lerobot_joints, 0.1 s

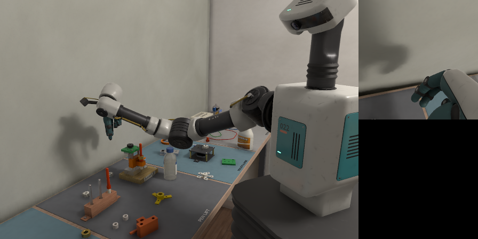R joints 40 51 71 4 -105 67, 410 -692 197, 0 0 -100, -12 -99 0, 39, tips 15 20 124, 24 73 126, 6 74 125, -10 40 66, -21 39 60. Torso joints 402. Base. Camera 557 455 567, -37 -89 -26, -92 38 -1
{"j1.pos": 40.0, "j2.pos": 51.4, "j3.pos": 70.9, "j4.pos": 4.3, "j5.pos": -105.0, "j6.pos": 66.6, "grip.pos": 40, "thumb_x.pos": 15.0, "thumb_y.pos": 19.8, "thumb_z.pos": 124.4, "index_x.pos": 24.0, "index_y.pos": 73.3, "index_z.pos": 125.6, "middle_x.pos": 6.0, "middle_y.pos": 74.0, "middle_z.pos": 124.9, "ring_x.pos": -9.8, "ring_y.pos": 40.1, "ring_z.pos": 65.8, "little_x.pos": -21.5, "little_y.pos": 38.7, "little_z.pos": 60.1, "t1.pos": 402.0, "forward.pos": 0.0, "left.pos": 0.0, "turn_left.pos": 0.0}

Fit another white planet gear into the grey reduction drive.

{"j1.pos": 39.3, "j2.pos": 52.0, "j3.pos": 71.6, "j4.pos": 5.3, "j5.pos": -105.1, "j6.pos": 67.1, "grip.pos": 41, "thumb_x.pos": 15.0, "thumb_y.pos": 19.6, "thumb_z.pos": 124.4, "index_x.pos": 23.8, "index_y.pos": 74.2, "index_z.pos": 125.5, "middle_x.pos": 6.0, "middle_y.pos": 73.9, "middle_z.pos": 124.9, "ring_x.pos": -9.8, "ring_y.pos": 40.0, "ring_z.pos": 65.8, "little_x.pos": -21.2, "little_y.pos": 38.7, "little_z.pos": 60.1, "t1.pos": 402.0, "forward.pos": 11.3, "left.pos": -1.3, "turn_left.pos": 1.3}
